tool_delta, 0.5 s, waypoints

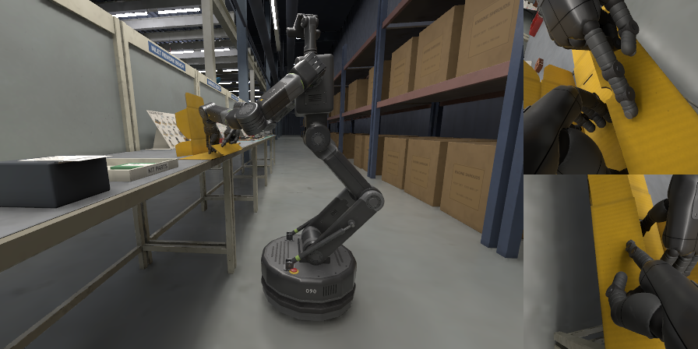R -146 85 1327, 14 98 14, -69 20 -70, 0, tips 31 83 88, 33 149 89, 5 40 64, -10 37 59, -23 37 54. L -262 100 1246, -22 97 4, -12 1 -99, 61, tips 16 -8 124, 20 -83 125, 4 -85 125, -13 -85 121, -28 -87 109. Base. Camera 938, 0 18 98, 100 2 0

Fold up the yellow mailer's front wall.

R498501507505500502500t500500500i484498505m500500500r500500500l500500500 L505503508498501501501t501500500i504498501m500500500r500500500l500500500 B500500500
